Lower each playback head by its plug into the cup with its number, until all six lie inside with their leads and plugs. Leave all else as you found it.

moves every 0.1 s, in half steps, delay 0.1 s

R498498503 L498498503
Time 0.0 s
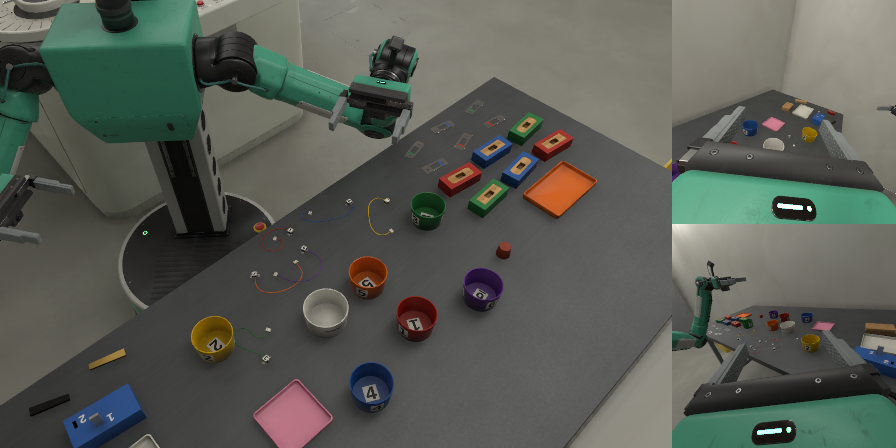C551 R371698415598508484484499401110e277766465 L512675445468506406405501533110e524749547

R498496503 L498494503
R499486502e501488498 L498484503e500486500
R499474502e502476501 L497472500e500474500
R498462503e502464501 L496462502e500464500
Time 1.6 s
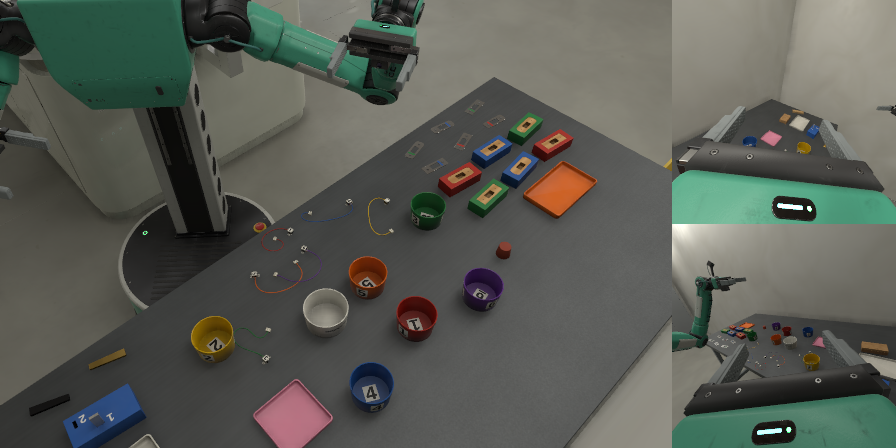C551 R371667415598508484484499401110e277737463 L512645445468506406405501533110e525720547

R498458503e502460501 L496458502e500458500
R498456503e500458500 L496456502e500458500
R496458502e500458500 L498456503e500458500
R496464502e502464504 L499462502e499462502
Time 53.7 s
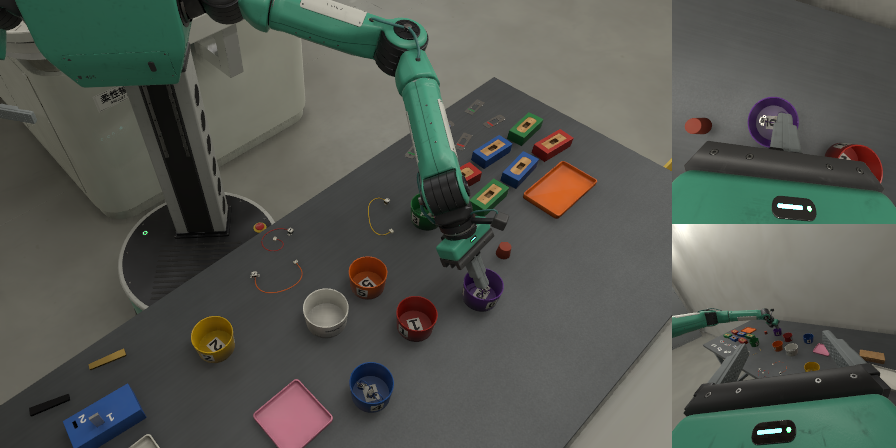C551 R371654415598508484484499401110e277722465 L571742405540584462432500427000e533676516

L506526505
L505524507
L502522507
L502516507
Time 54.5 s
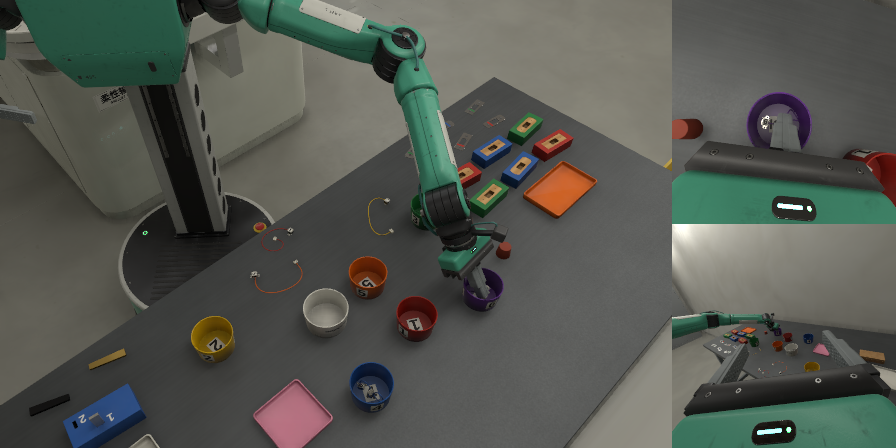C551 R371654415598508484484499401110e277722465 L573751406540584462432500427000e532679515

hold
hold
L487476513
L474450523
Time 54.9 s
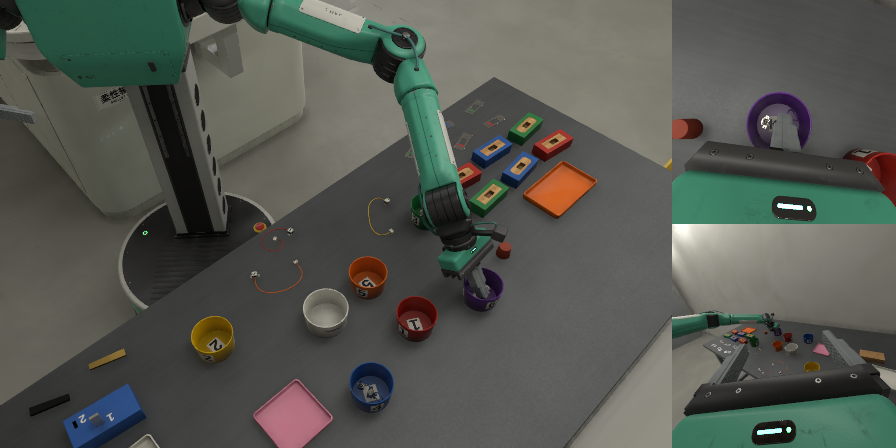C551 R371654415598508484484499401110e277722465 L573751406540584462432500427000e532679515

L464428535
L458422540500500500526
L454434542
L455452541
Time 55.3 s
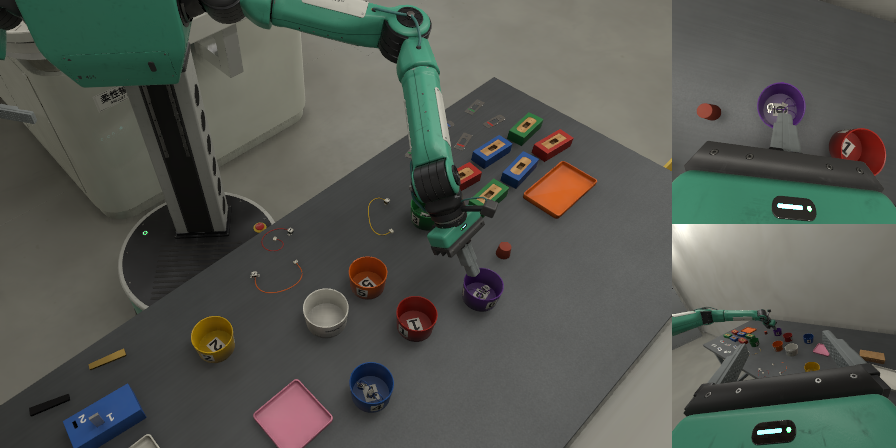C551 R371654415598508484484499401110e277722465 L566738412540583462432500427002e535671525

L472474526
L490490510
hold
hold
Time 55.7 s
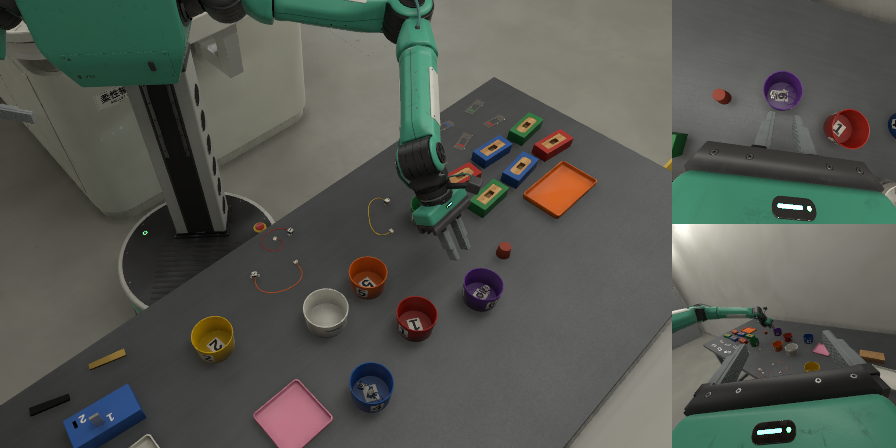C551 R371654415598508484484499401110e277722465 L560732418540583462432500427026e536666531

hold
hold
L476496504500502500500
L453498508502504501500
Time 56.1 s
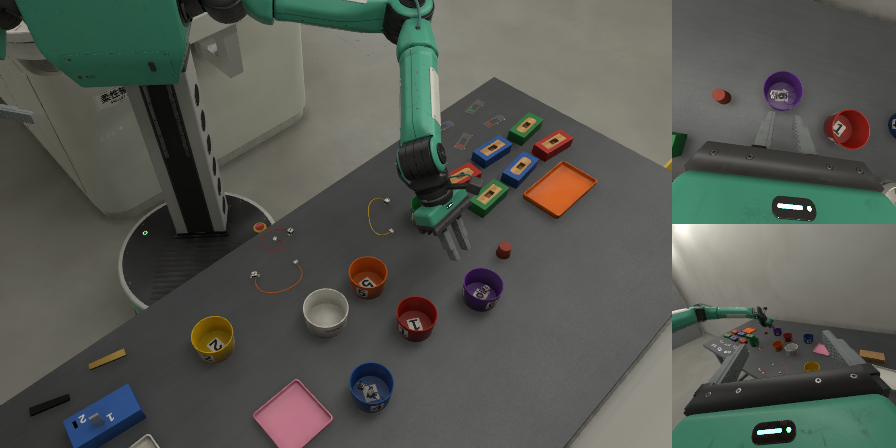C551 R371654415598508484484499401110e277722465 L560732418540584462431500427026e537666531

L423500513502504501500
L398500516503506502500
L387500517503506502500
L385500516503506502500
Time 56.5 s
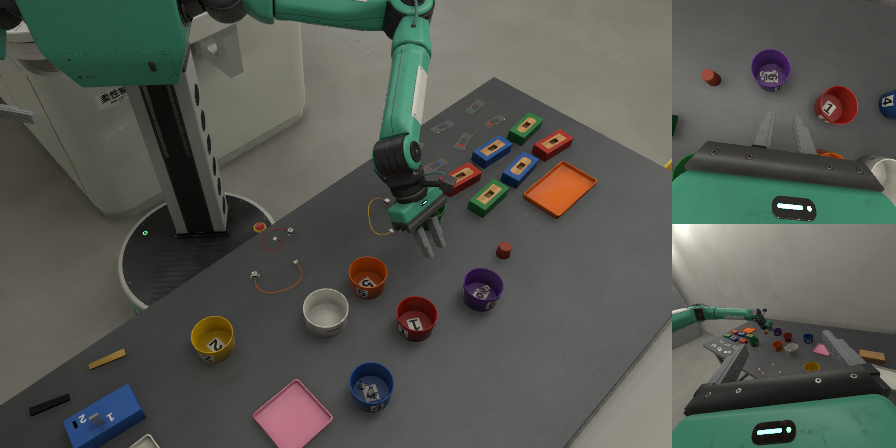C551 R371654415598508484484499401110e277722465 L545732420538584462429500430026e537665532

L386502514502506504500e498508483
L385502516502506504500e498510480
L387498517503506502500
L387500517503506502500
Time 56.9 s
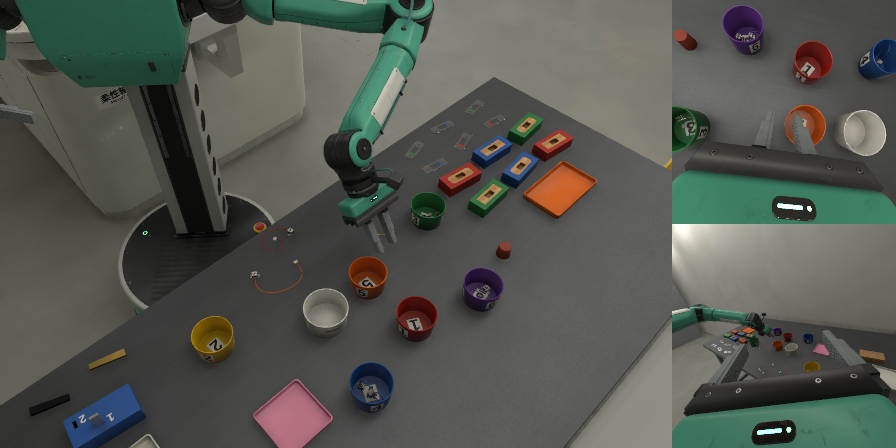C551 R371654415598508484484499401110e277722465 L520732423535586462426500433026e536667530

L387502517503506502500
L387506517503506502500
L391520515503508502500
L399538514503508502500
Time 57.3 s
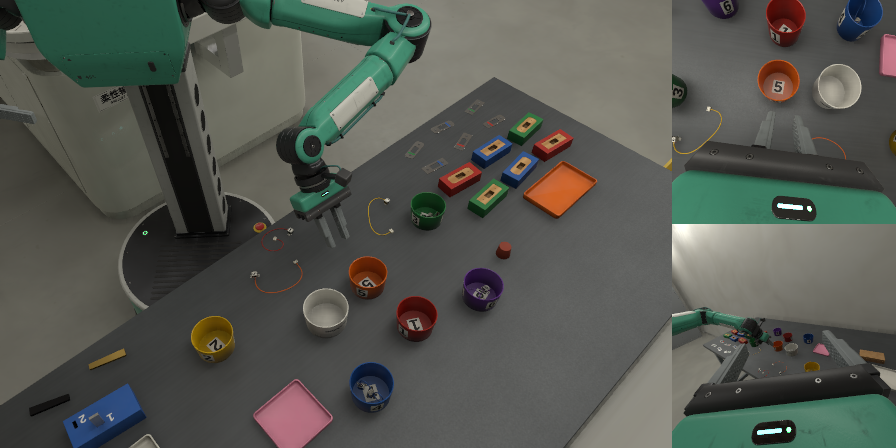C551 R371654415598508484484499401110e277722465 L496733427532587462423500436026e534673522

L419552512503506502500e481542457
L440556511503506502500
L462546506
L481530505
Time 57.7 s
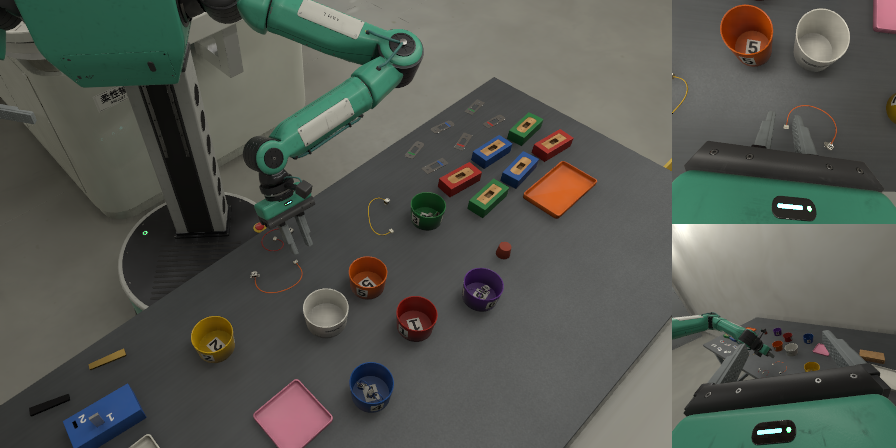C551 R371654415598508484484499401110e277722465 L478744429528588463420500440026e530682514

L492514504499502502500
hold
L498498503500500500500
hold
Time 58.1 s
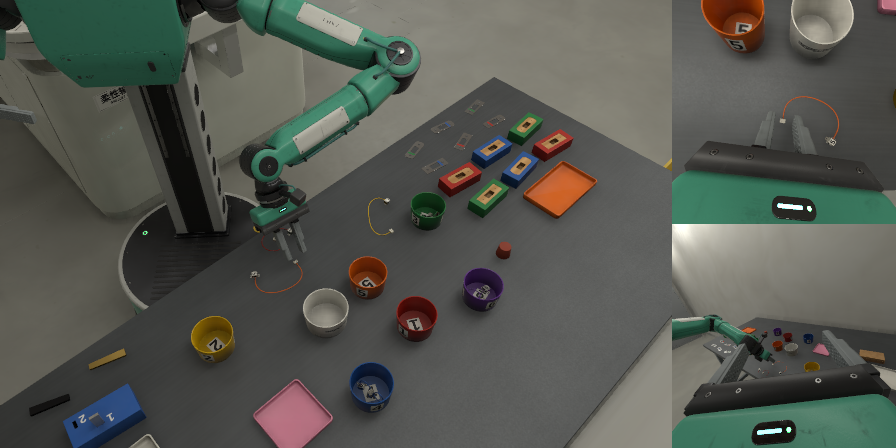C551 R371654415598508484484499401110e277722465 L476748430527589462419500441026e529685513

hold
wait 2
L500498500
hold
hold
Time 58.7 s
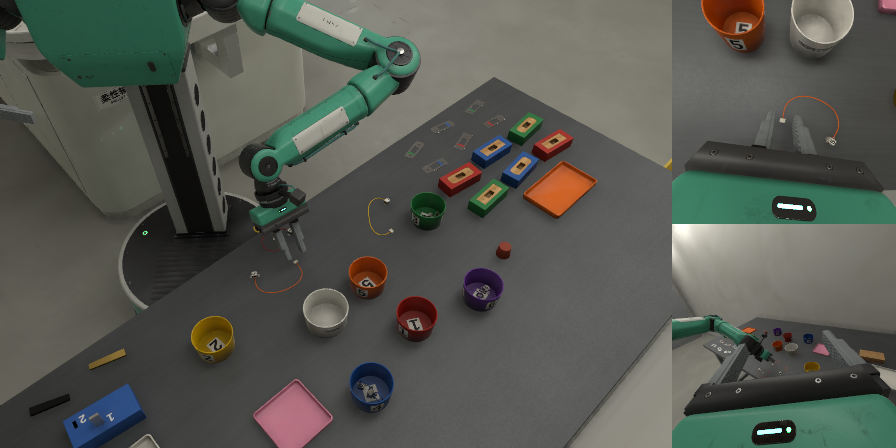C551 R371654415598508484484499401110e277722465 L476748430527589463419500441026e529685513

L499498502
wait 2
L500512500500502500491
L501526498
L500526497
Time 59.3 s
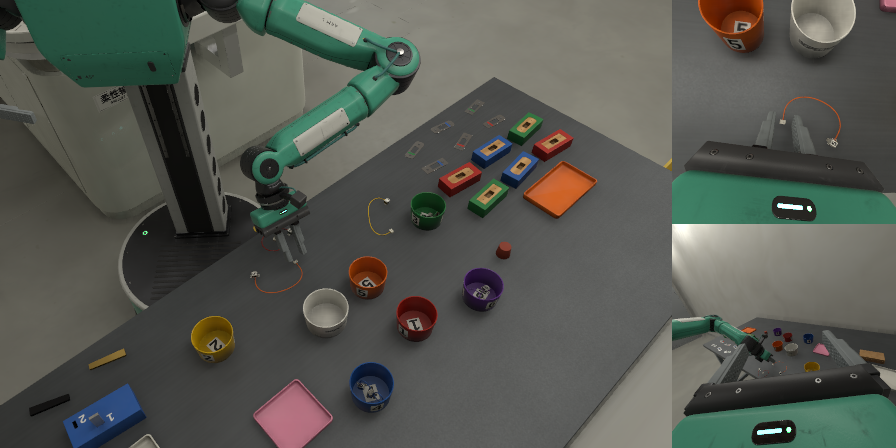C551 R371654415598508484484499401110e277722465 L476751429527589462419500442017e529686513

L498520499
L499512502
L499506502
hold
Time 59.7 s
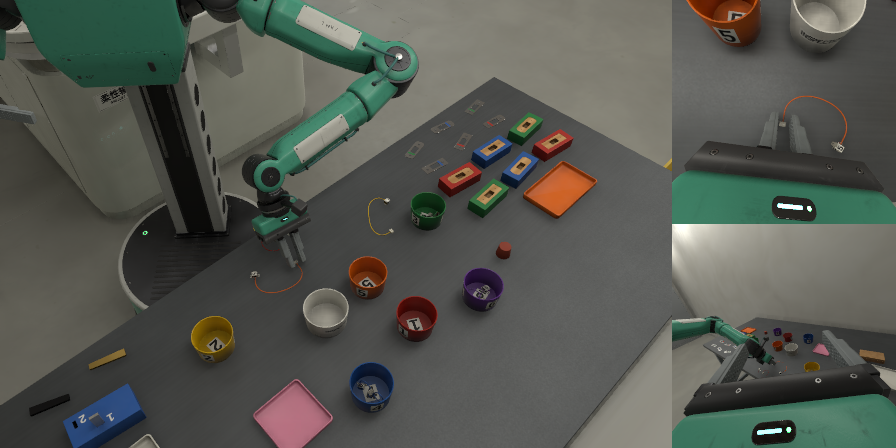C551 R371654415598508484484499401110e277722465 L476755429527589462419500442017e529687513

hold
L500498503500500500483
hold
L499498502
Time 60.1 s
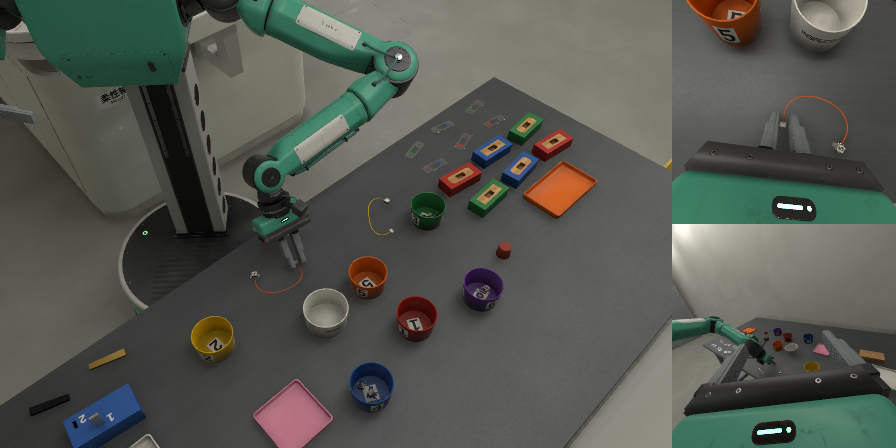C551 R371654415598508484484499401110e277722465 L476755429527589462419500442010e529687513

hold
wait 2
L497478500
L493456499
L482428494
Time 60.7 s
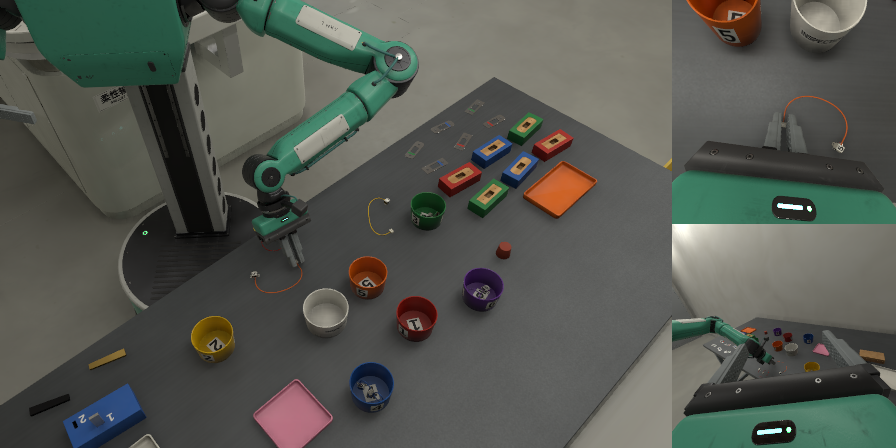C551 R371654415598508484484499401110e277722465 L476753429527589462419500442009e529687513

L467410487
L452404480498502499500e484492449
L446408475
L443412472
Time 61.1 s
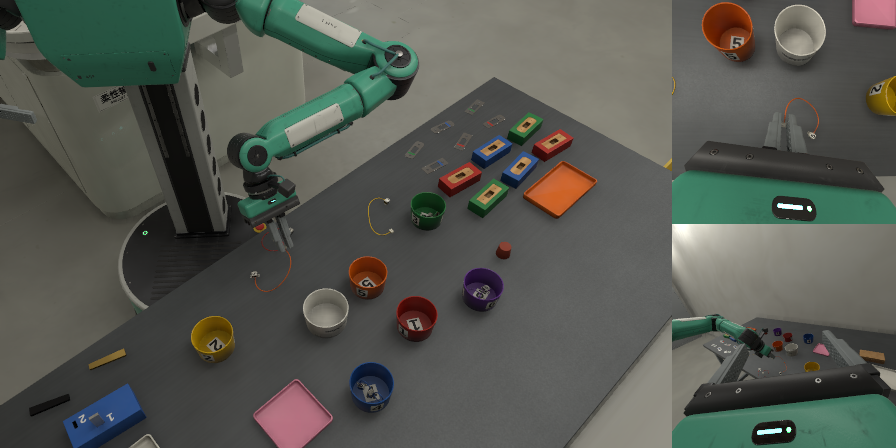C551 R371654415598508484484499401110e277722465 L470736426526588462418500443009e528684507

L443412472
L455406477498500499500
L471400482
L494396488498502499500e493448464
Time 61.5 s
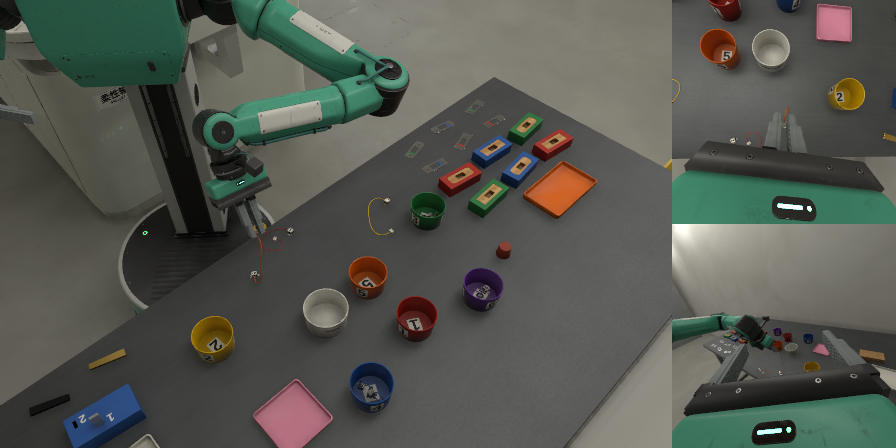C551 R371654415598508484484499401110e277722465 L458714420527588461418500443009e520682490

L518398494e511428486
L550414499
L577436500
L597464497
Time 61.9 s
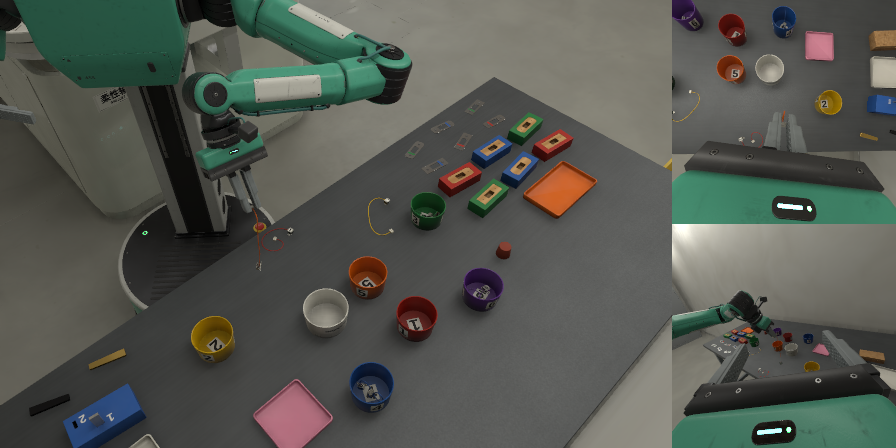C551 R371654415598508484484499401110e277722465 L462695418527588460417500444009e523672490

L604490498498502499500
L605502497
L605506497
L598506499498500499500
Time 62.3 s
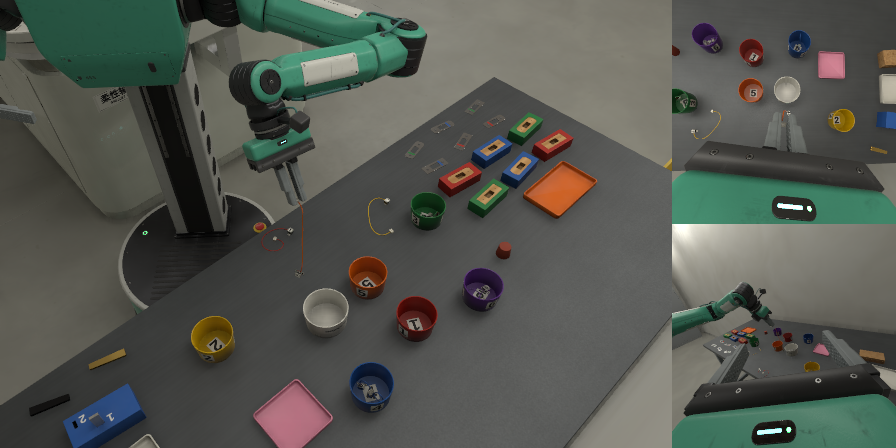C551 R371654415598508484484499401110e277722465 L484692417526588460417500445009e531667506

L590504500
L575502498498502499500
L564502500
L551500500498502499500
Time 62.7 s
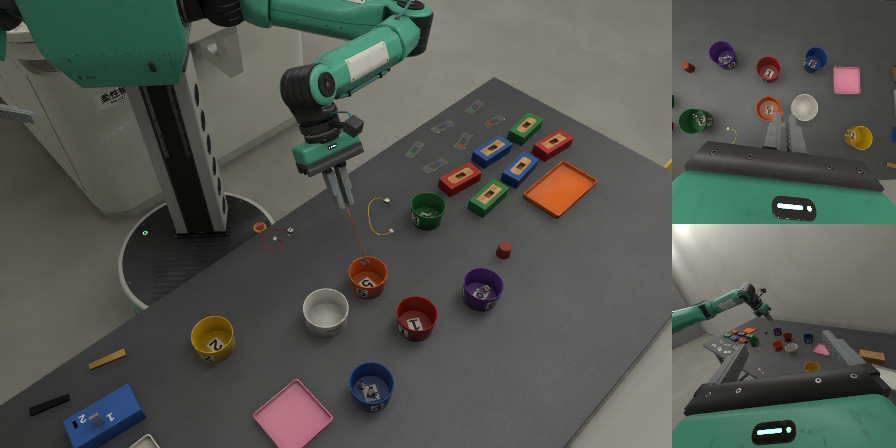C551 R371654415598508484484499401110e277722464 L506693416526587459416500446009e535664520

L538500500
L524500501498500499500
L514498501
hold
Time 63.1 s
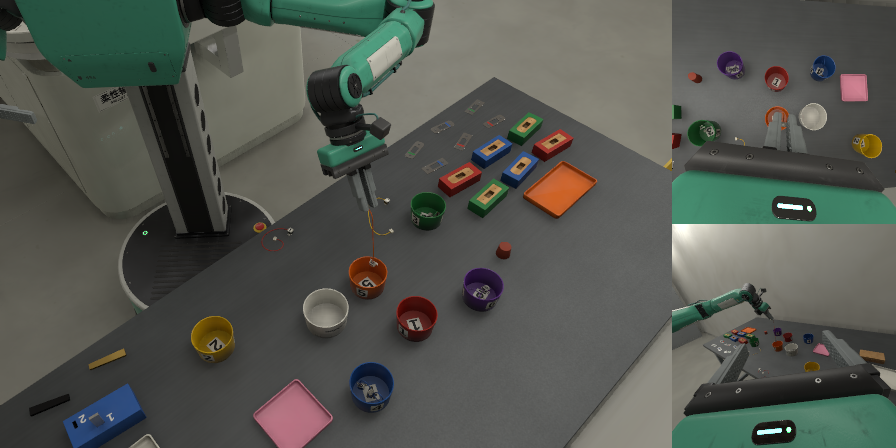C551 R371654415598508484484499401110e277722464 L514694415526587458416500446009e536663523

L499498502
hold
hold
L498496503
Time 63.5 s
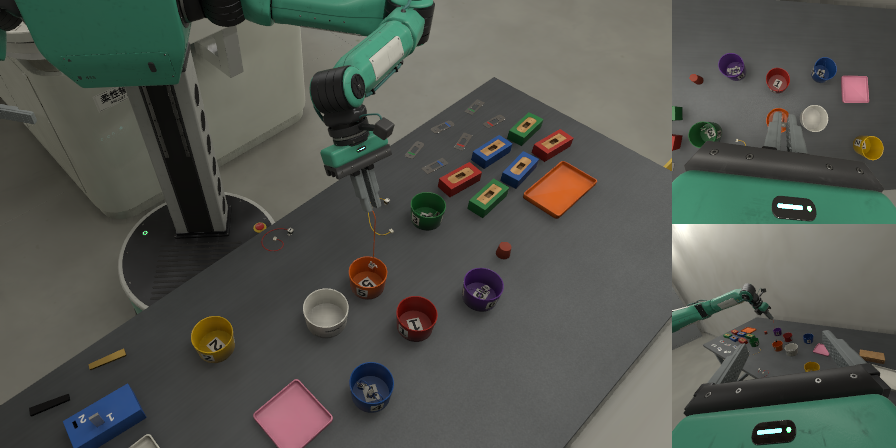C551 R371654415598508484484499401110e277722464 L515694415527587458416500446009e536663524

hold
hold
L495496503
hold
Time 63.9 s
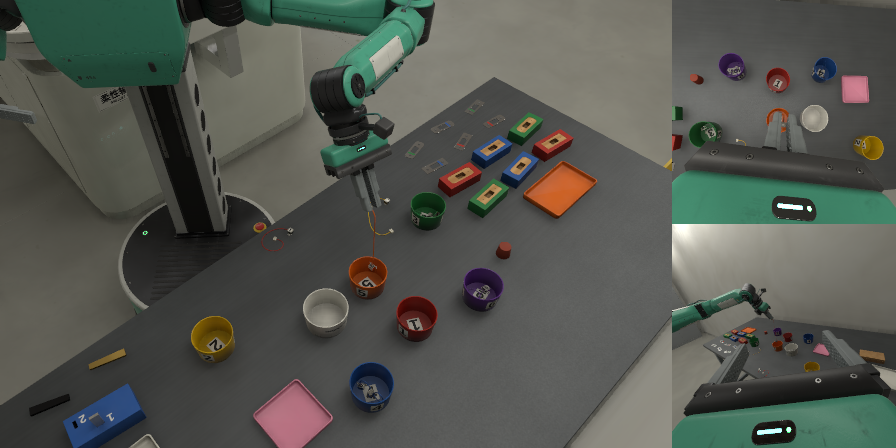C551 R371654415598508484484499401110e277722464 L515694415527587458416500446009e536663524

hold
hold
hold
hold
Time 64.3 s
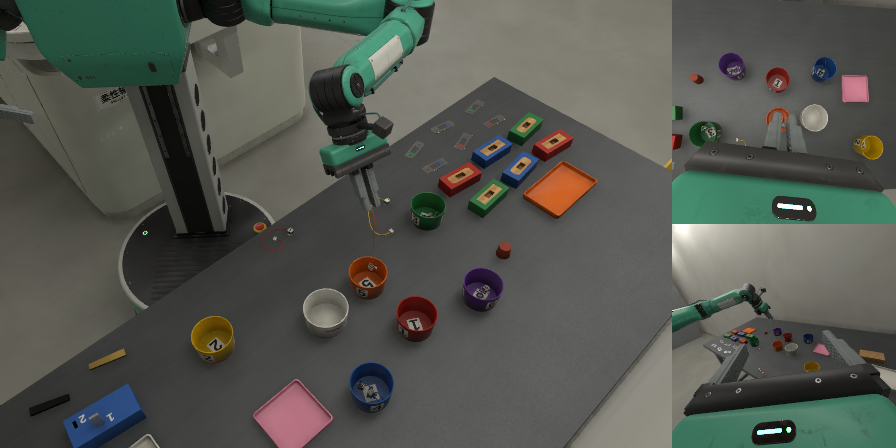C551 R371654415598508484484499401110e277722465 L514694415527587458416500446009e536663524

L502510494
L507524488500500497500
L513544477
L517558472
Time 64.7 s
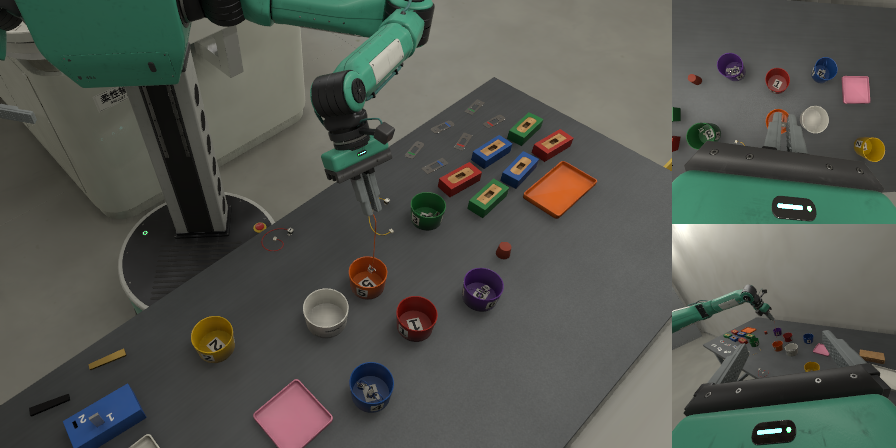C551 R371654415598508484484499401110e277722464 L515698413528586458416501446009e536665522

L507560491
L491550518
L473532547
L460518563
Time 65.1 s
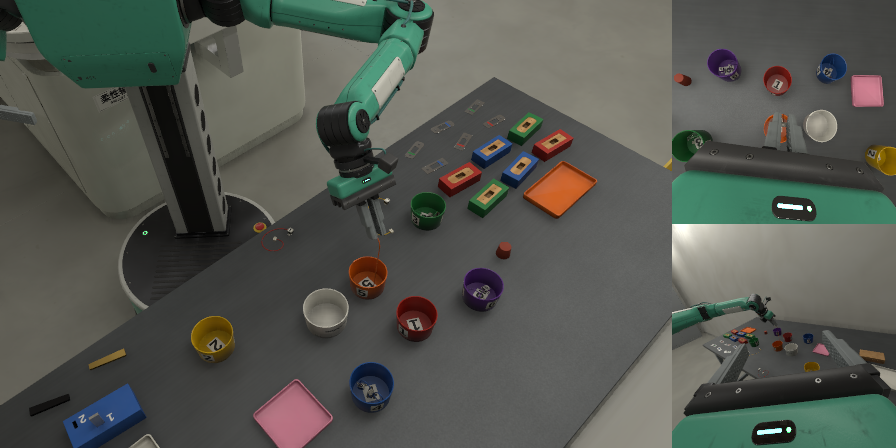C551 R371654415598508484484499401110e277722464 L517709412528586458416501446009e536666523

L455518569
L457522568
L456528565
L453532562502502501500
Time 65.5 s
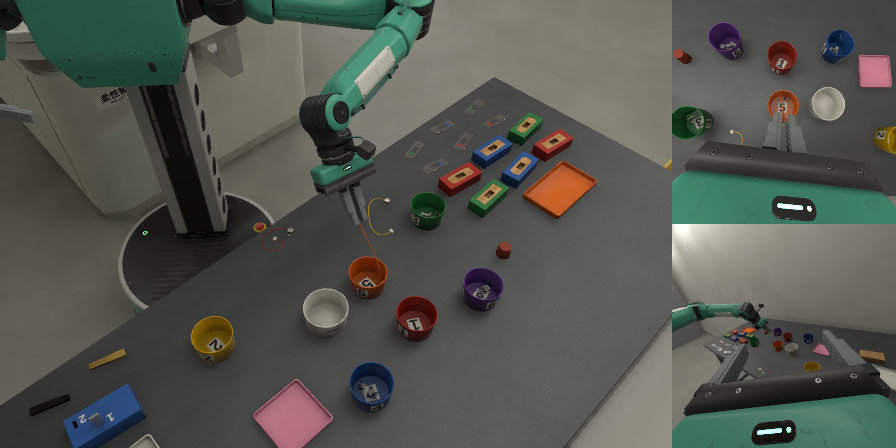C551 R371654415598508484484499401110e277722465 L508714426528586457416501446009e537663532

L451538555
L452542541
L464542497
L480540454
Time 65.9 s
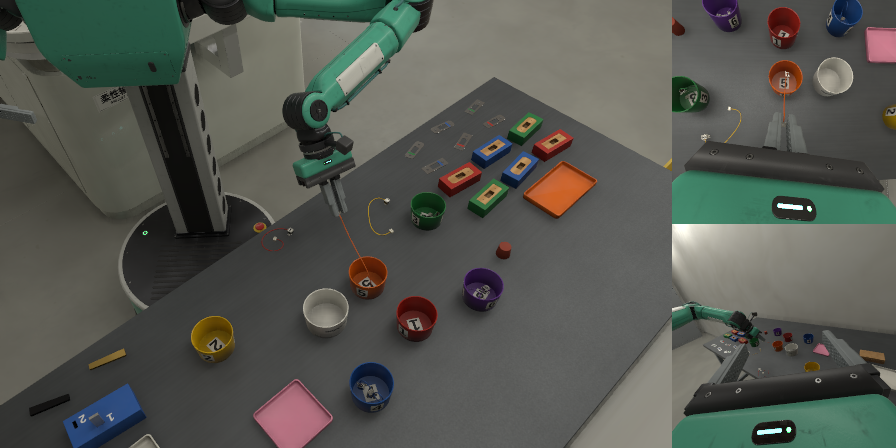C551 R371654415598508484484499401110e277722464 L498723437528586458416501446009e537662536

L498536432
L512530430e488536444
L528526436e490526458
L540526443e491520467
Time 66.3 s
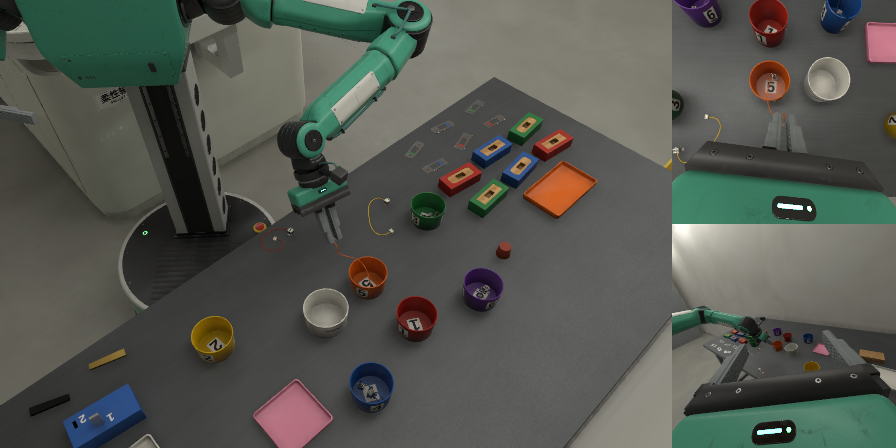C551 R371654415598508484484500401110e277722464 L498732424527587459416501446009e535671524

L551528451
L558528459
L559536478
L552540495
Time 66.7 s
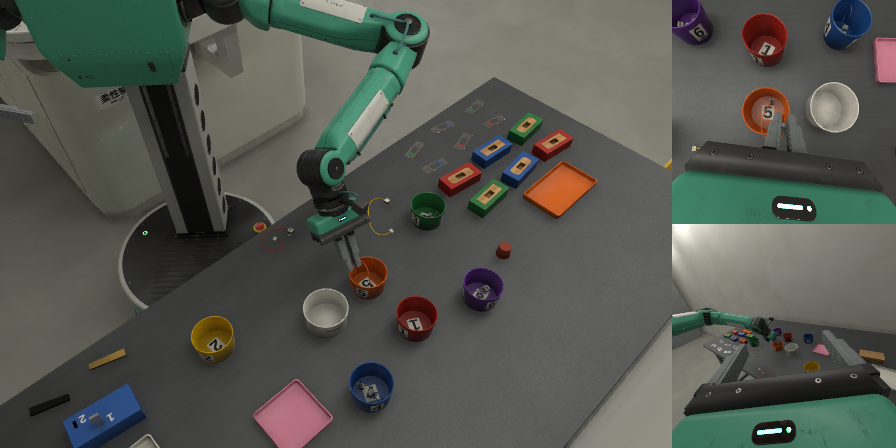C551 R371654415598508484484499401110e277722465 L510739412527587458416500446009e534675519

L534542509
L513540513
L503530510
L499518504
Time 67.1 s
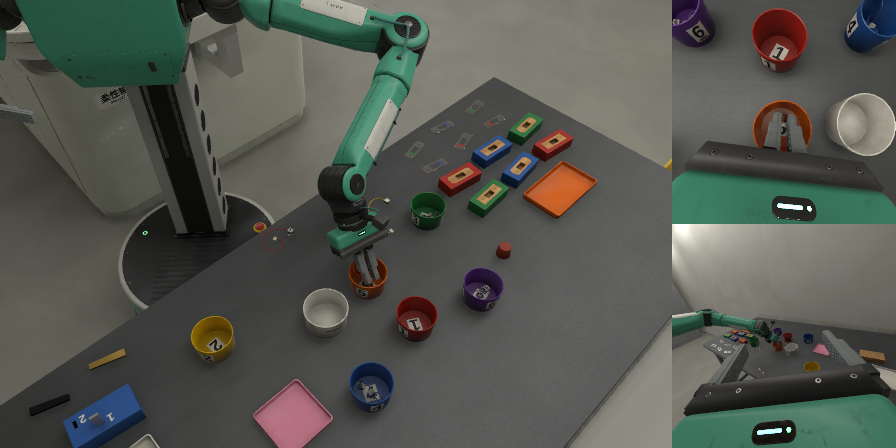C551 R371654415598508484484499401110e277722465 L516748413527587458416500446009e534675521

hold
L498500503
hold
hold
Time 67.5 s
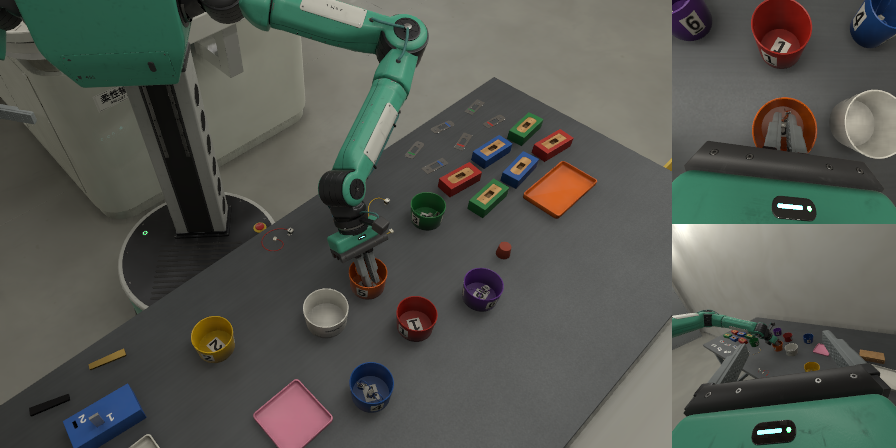C551 R371654415598508484484499401110e277722465 L516751413527587458416500446009e534676521

hold
hold
L500498500
hold
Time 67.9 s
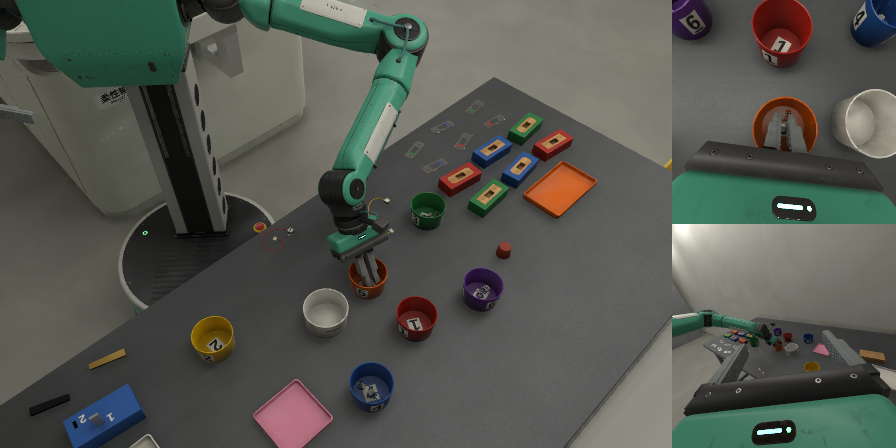C551 R371654415598508484484499401110e277722465 L516751413527587458416500446009e534676521

hold
hold
hold
L497498500500500500510
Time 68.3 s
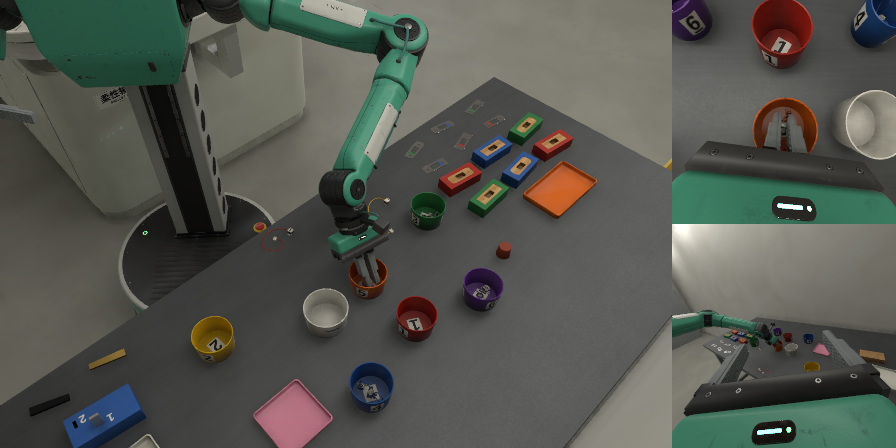C551 R371654415598508484484499401110e277722465 L516751413527587458416500446009e534676521

L497498500500500500508
hold
hold
L495484509
